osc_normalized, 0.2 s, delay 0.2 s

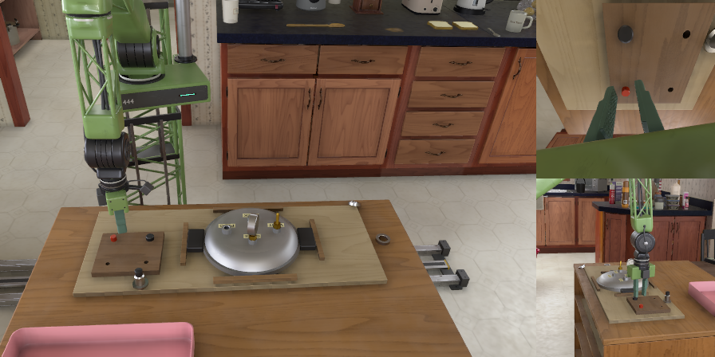R 683 -171 73, 0 0 -100, 100 -4 0, 29. Base. Camera 1705 -204 889, -76 34 -55, 38 93 4

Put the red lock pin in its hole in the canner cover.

[-0.001, -0.016, -0.009, 0.000, 0.000, 0.000, 0.44, 0.000, 0.000, 0.000]
